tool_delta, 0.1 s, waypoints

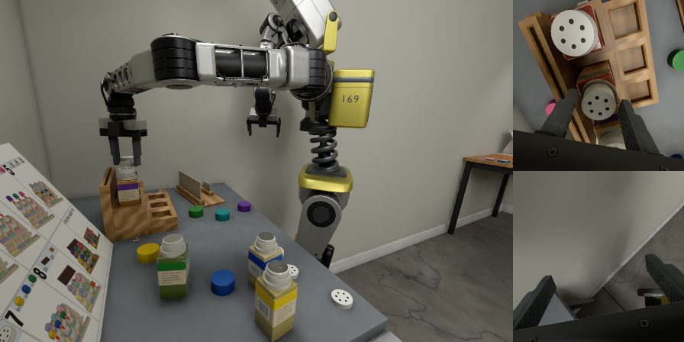R 37 91 1035, 7 76 64, 99 0 -11, 110. L -372 156 667, 0 100 0, 100 0 -5, 50. Base. Camera 344, 1 25 97, 100 -4 0

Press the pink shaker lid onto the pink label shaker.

R501500501500500500500 L490510470500501501500 B500500500
